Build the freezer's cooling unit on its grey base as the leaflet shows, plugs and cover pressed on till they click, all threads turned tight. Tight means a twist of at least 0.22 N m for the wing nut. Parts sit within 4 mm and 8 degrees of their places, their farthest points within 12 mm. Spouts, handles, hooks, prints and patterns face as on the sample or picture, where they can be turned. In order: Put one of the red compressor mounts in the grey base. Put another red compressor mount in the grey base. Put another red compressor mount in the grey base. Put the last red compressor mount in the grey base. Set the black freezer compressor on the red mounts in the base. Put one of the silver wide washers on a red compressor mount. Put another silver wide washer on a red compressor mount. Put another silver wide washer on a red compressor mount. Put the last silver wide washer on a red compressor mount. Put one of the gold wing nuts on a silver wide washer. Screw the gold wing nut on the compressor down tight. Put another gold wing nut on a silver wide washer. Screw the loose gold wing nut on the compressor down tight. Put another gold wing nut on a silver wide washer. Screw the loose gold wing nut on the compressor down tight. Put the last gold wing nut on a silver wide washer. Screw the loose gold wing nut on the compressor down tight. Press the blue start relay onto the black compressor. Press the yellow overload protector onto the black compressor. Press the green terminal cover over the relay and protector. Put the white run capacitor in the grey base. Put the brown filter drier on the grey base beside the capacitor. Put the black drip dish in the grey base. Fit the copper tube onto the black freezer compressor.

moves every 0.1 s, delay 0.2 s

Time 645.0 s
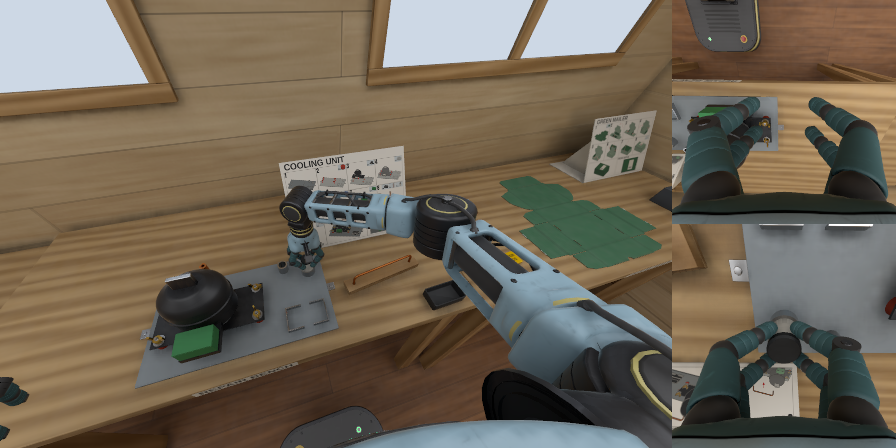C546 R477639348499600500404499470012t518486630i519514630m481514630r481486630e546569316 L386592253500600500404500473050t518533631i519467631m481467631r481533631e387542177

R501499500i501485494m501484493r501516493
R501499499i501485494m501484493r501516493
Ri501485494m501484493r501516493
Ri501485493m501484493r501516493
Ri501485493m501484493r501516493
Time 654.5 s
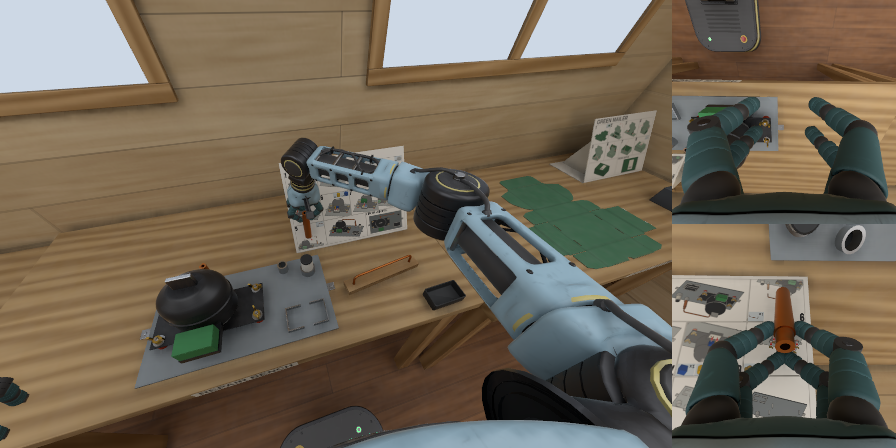C546 R475614374491596526405499470016t519485630i519516631m481506627r481495627e545558318 L386592253500600500404500473050t518533631i519467631m481467631r481533631e387542177

Rt500515494i500473487 B498504500
B492514499
B484528499
B478540499
B475546499
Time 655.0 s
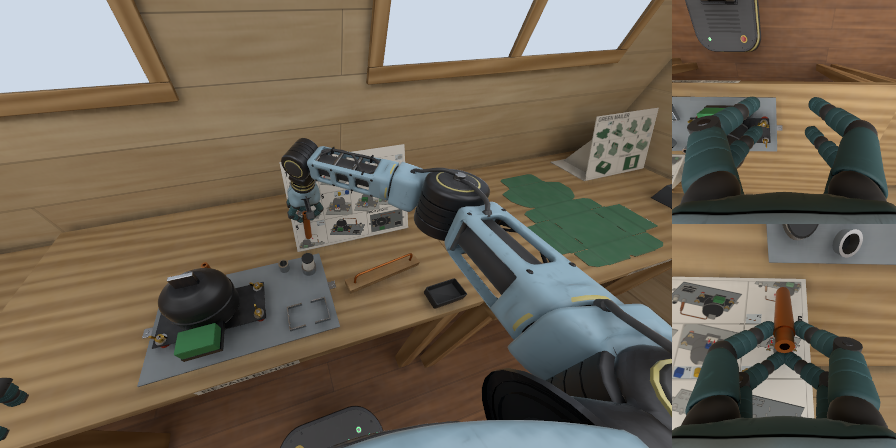C546 R475615373490596525405499469016t519484630i519516631m481506627r481495627e544558316 L385592252499600499404499473050t518533631i519467631m481467631r481533631e385542174

B475544498
B479536499
B486524499
hold
hold
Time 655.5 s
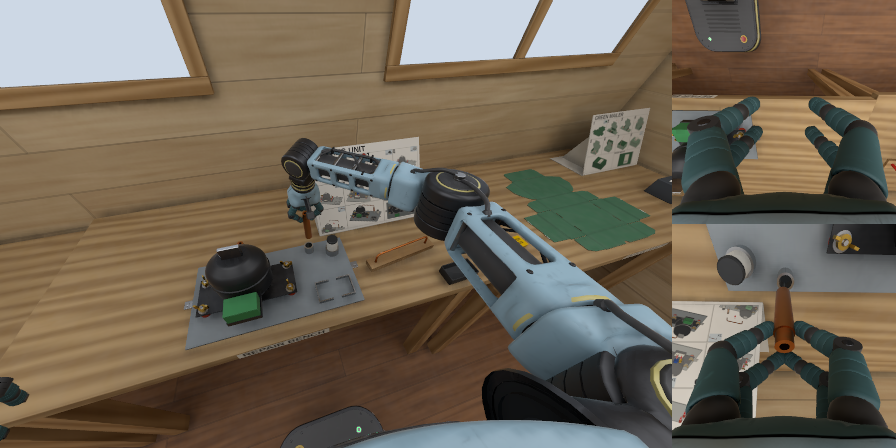C545 R477614375492596526405500469016t519484630i519516631m481506627r481495627e548558320 L386593254501600500404501473050t518533631i519467631m481467631r481533631e389543180

hold
hold
hold
hold
hold
